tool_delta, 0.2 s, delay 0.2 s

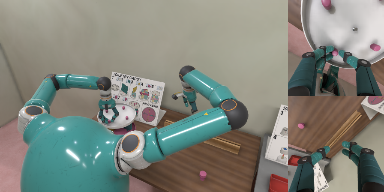R 214 653 887, 18 94 28, -26 -23 94, 30, tips 0 -24 146, 12 23 147, -12 23 147. L -217 777 953, 0 100 0, 100 0 8, 12, tips 0 15 145, 12 -13 146, -12 -14 146. Base. Camera 1753, -2 55 84, 100 3 0

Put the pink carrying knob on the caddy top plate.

R502486511502502490520t500490500i500510500m500510500 L504496470497503500517t500508501i500491501m500491501 B500500500
